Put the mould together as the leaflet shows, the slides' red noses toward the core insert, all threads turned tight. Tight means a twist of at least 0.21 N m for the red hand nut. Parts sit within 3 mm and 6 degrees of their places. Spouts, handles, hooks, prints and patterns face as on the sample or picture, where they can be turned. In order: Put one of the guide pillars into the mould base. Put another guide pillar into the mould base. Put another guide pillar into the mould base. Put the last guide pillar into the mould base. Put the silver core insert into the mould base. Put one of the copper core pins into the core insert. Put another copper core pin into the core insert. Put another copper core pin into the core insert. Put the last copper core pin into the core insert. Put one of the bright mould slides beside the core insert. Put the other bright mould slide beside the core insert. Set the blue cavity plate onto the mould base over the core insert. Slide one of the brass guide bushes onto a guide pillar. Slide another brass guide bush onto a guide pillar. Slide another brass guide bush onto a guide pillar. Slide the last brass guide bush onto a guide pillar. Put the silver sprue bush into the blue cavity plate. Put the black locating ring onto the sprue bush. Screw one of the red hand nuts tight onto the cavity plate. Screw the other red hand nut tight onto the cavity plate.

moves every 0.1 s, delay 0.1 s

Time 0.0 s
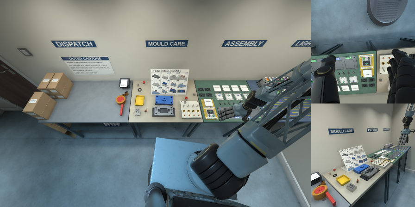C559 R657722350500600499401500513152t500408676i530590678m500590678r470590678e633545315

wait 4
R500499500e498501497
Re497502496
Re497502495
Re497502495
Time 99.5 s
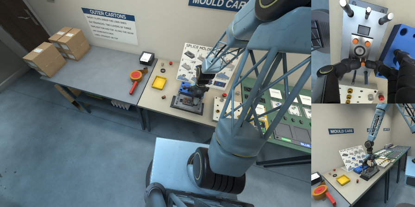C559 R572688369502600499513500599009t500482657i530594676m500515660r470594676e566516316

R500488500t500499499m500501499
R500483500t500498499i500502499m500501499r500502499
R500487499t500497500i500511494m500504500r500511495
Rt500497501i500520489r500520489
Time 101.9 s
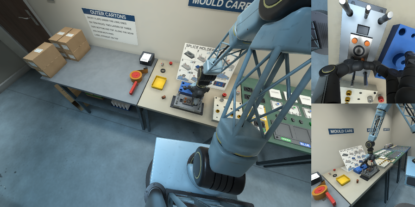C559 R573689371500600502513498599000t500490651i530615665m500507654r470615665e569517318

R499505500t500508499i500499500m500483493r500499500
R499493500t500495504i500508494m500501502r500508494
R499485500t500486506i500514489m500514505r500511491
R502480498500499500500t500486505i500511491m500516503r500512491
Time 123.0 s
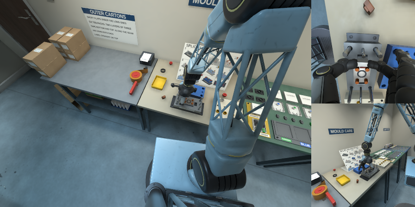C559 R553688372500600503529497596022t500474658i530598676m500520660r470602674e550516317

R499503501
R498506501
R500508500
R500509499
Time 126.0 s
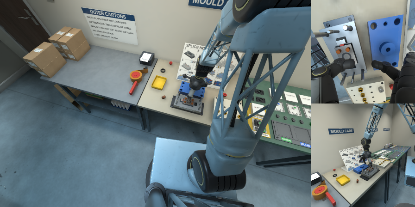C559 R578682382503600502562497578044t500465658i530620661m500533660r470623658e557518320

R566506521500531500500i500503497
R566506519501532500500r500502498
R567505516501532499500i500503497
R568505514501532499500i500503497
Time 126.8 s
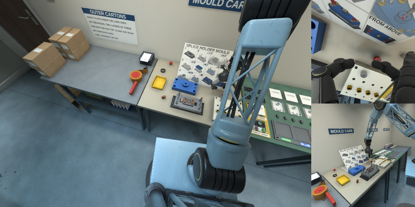C559 R634686395502600498600498497044t500465658i530623659m500533660r470623659e576536341

R568506500501528500500e527527519
R568508500501526500500e529529519
R561511499501523499500e530529516
R547515499500517499500
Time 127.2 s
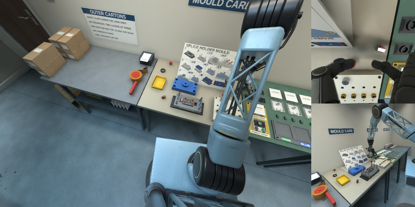C559 R662689396501600498591498458044t500465658i530624657m500533660r470622659e588548349

R530516499500511499500
R513510500501505499500
R504503500501502499500
hold
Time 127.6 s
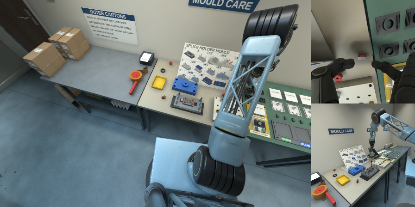C559 R673694395502600498584498445044t500465658i530624657m500533660r470622659e593553351

hold
R499500500
Rt500502500m500499500r500502498
R499504500500499500500t500506500m500495500
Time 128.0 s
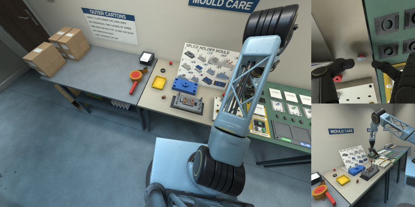C559 R673694395502600498584497445044t500465658i530624657m500533660r470622659e593553351

R498510500500498500500
R498514500500498499500t500505500m500495500
R499514500500498499500t500504500m500495500
R500512500m500495500
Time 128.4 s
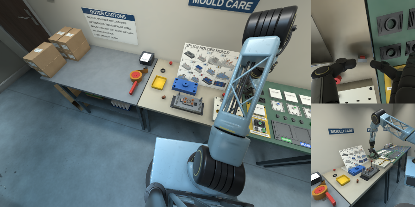C559 R673699396503600498585497447032t500471658i530624657m500527660r470621660e594555352

R501510500t500503500m500495500
R500506500t500503500m500495500
Rt500503500m500495500
Rt500499499m500498499
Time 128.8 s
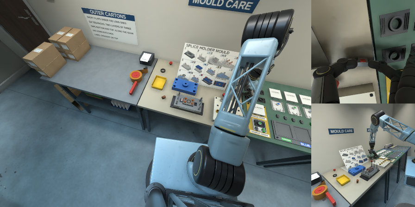C559 R673702396503600498585497448025t500474658i530624657m500522660r470621660e594557353

Rt500502498i500498502m500494497r500501499
Rt500506496i500494505m500489494r500497502
Rt500508496i500490508m500488494r500493505
Rr500493506
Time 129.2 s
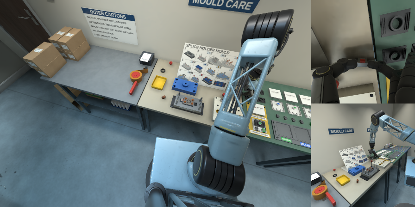C559 R673702396503600498585497448023t500474657i530619662m500520659r470615665e595557353

Rt500509497i500492506m500487495r500495503
R500498500i500492505r500498501
R500495500i500492505r500497502
R500489500i500492505m500487494r500493504
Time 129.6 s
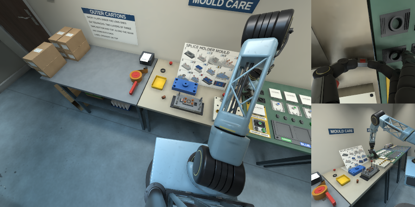C559 R673701396503600498585497448022t500475657i530609669m500520660r470609669e594557353

R500483499i500492505
R498473499500496500500i500492505r500496503
R495462499500490500500i500493503r500495502
R484454498500484500500i500496502r500497501
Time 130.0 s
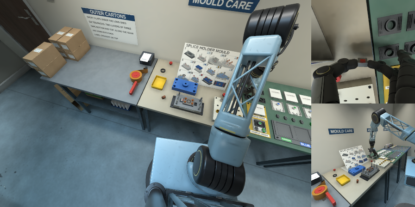C559 R672691395503600499588497453022t500475657i530600674m500520660r470603673e592550349

R471451496500479500500i500497501r500500499
R455460493500475500500i500496501r500497501
R444474491499473500500r500495502
R437489491499471500500
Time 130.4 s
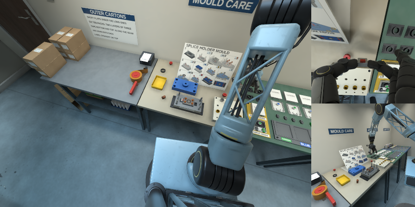C559 R655675393504600500599496486022t500475657i530595676m500520660r470599674e581533337

R434497490499470501500
R434499488499470501500
R435500487499469500500
R435500487499469500500
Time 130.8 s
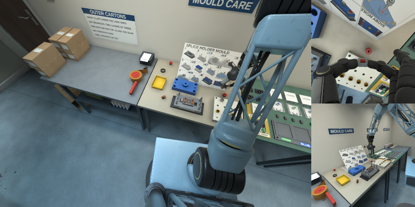C559 R628674388504600502595496530022t500475657i530594676m500520660r470596676e572522326

R435500485499469501500
R436499483499470501500
R437499481500470501500
R439500476500471501500
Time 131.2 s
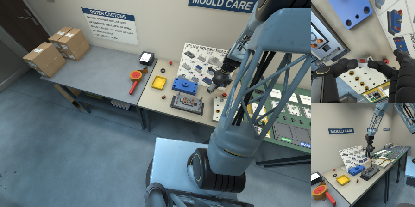C559 R601674381503600503573496568022t500475657i530594676m500520660r470596676e564515315

R443501469499472501500
R451510465499474500500
R460523466499477500500
R474532475499481501500
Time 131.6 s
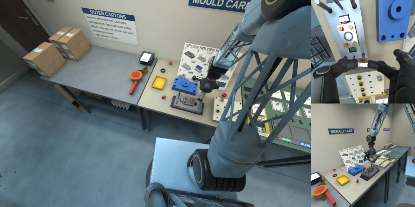C559 R581678368503600503542496591022t500475657i530594676m500520660r470596676e560511308

R487533487499486501500
R496524495500492501500
hold
hold
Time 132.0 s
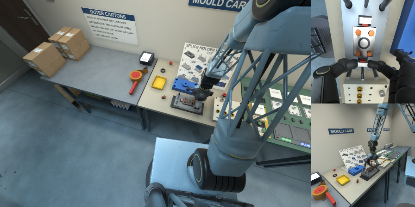C559 R577688364501600503529497596022t500475657i530594676m500520660r470596676e562515314

hold
hold
R500500500
R500500500
R500502501500499499500
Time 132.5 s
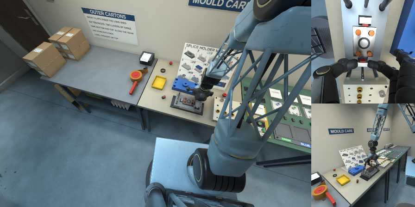C559 R577688364501600503529497596022t500475657i530594676m500520660r470596676e563515314

R500504502500498498500
R500506502
R500508501
R501510500
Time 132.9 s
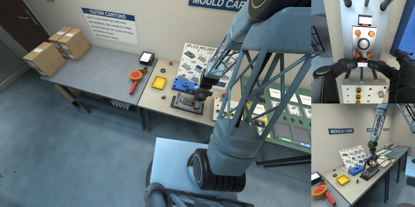C559 R577690365503600503528496596022t500475657i530594676m500520660r470596676e562516317

R500509500
R500505500
hold
Rt500507498m500486493r500499501
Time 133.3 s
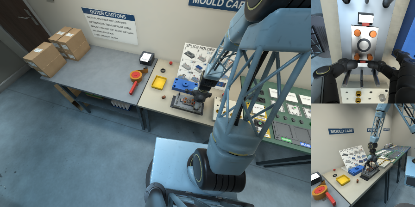C559 R577693365503600503528496596022t500475657i530594676m500520660r470596676e562517319

hold
Rt500505499m500491496r500499500
Rt500501499m500498499r500500499
R500500500t500499500m500501500r500501499
hold
R500499500t500499500
Rt500499500m500501500
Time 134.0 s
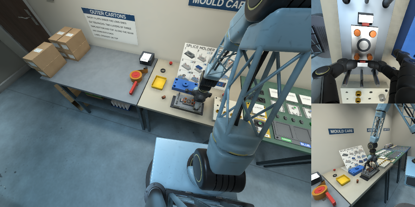C559 R577693365503600503528496596026t500473657i530594676m500522660r470596675e562517319

R500496500t500496500i500504498m500504500r500504499
R500487500t500492501i500514493m500509500r500513493
R500481500t500492501i500517491m500507500r500520488
R500486500t500497500i500520488r500518489
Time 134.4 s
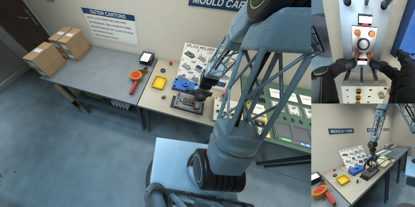C559 R577688365503600503528496596038t500467658i530605671m500529660r470607670e561515314

Rt500501500i500514491m500501500r500516489
Ri500511492r500509493
Ri500508494r500505495
R500497502500498500500t500499500i500506495m500502500r500503497
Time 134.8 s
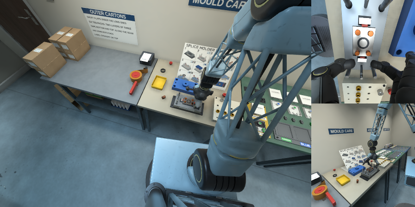C559 R577687365503600503527496596038t500468658i530623659m500530660r470621660e561514313

R498489509500492500500t500495500m500505500r500504496
R495482519499485500500t500492506m500508506r500503497
R492482532499477500500t500489511i500502498m500510510r500503497
R489488543499471501500t500491512m500509512
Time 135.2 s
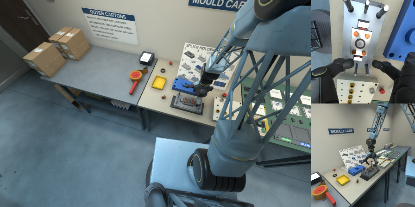C559 R575681372502600503508497600054t500461663i530622659m500538666r470620661e562513312

R489494546499468501500r500503497
R489498545500468501500r500503497
R489500544500469501500t500497502
R489501544500469501500t500500499r500506494e508516524
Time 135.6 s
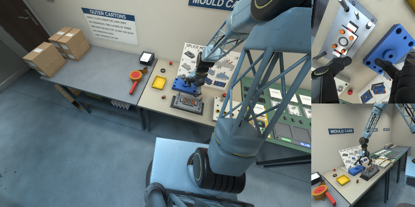C559 R570680391500600502462498593065t500454672i530622659m500543674r470618663e566518320

R489502546500469501500t500501499e508518527
R488504545500470500500e509520527
R491509538500476500500t500501500e509520526
R494512527501484500500
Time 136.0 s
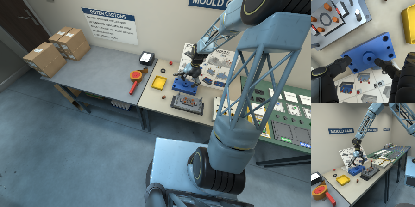C559 R566682409499600500428499569065t500455671i530622659m500543674r470619662e569527331

R496507513501492500500
R499502504
hold
hold
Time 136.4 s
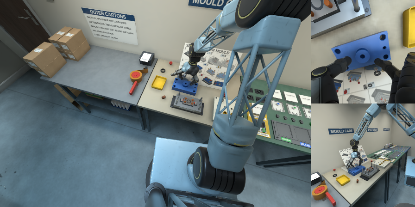C559 R565684413499600500423499564065t500455671i530622659m500543674r470619662e570529335

R500508499501500501500t500502496m500498496
R499517499t500505492m500495492
R500525499
R500525500501500500500t500503494m500496493
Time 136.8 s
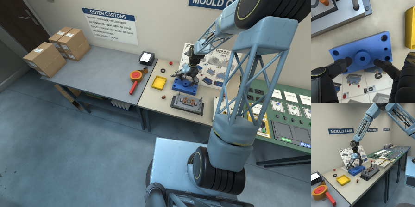C559 R565690412498600501423498564056t500459666i530622659m500538667r470619662e570532338

R500519499t500502496m500496493
R500511500m500496494
Rt500501497m500496497
Rt500502497m500500499
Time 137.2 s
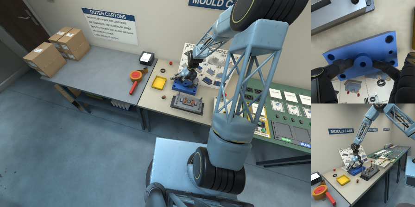C559 R565695412498600502423498564049t500462660i530622659m500534660r470619662e570534341

R500502500t500503498m500501500
Rt500502503i500502498m500494498
Rt500510501i500499501m500482493r500502498
Rt500517497i500495504m500472487r500499501
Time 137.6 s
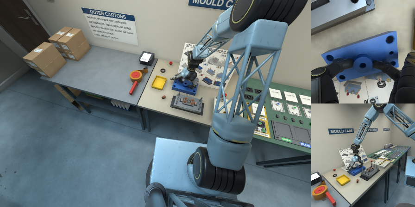C559 R565695412498600502423497564045t500464659i530622660m500532660r470618662e571535341

Rt500519494i500492506m500471485r500495504
Rt500519493i500491507m500470485r500494504
Rt500519490i500492506r500494504
Ri500492505r500494504
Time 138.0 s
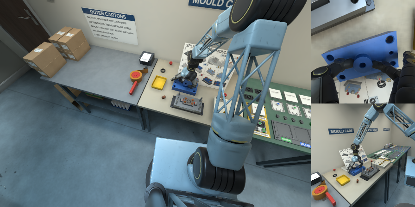C559 R565695412499600501423498564043t500465659i530611668m500531659r470611668e570535341

Ri500494504r500492505
Ri500495503r500492505
Ri500494504
Ri500495503m500470486r500496502
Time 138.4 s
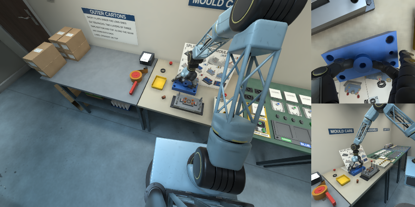C559 R565696412498600502423497564042t500465659i530604672m500531659r470604673e571535341

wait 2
R500496500r500496502
R500492500
R500486500
R500478500
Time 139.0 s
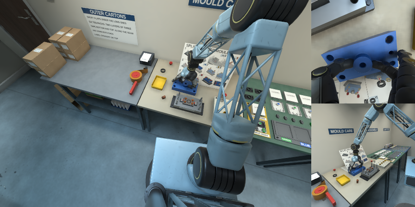C559 R565695412498600502423497564043t500465659i530603673m500531660r470600674e571534339

R500467498i500498501r500497501
R501454494
R500448485500499500500
R500450476i500498501m500470484r500496501
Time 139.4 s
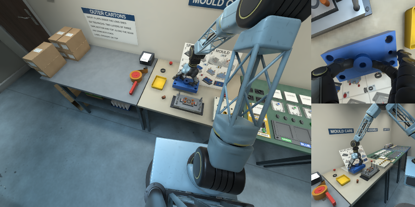C559 R565681410498600502423497563043t500465659i530602673m500531661r470598675e570525329

R500460464499499500500
R499470457
R499481450499499500500
R499488448
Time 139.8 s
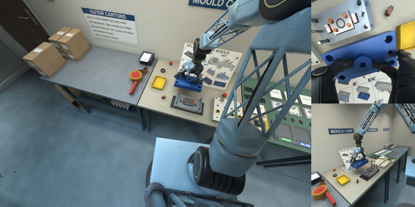C559 R565667395498600502422497562043t500465659i530601674m500531661r470596675e569514311

R500494447499499500500
R500497449
R499502457
R499505468499499500500
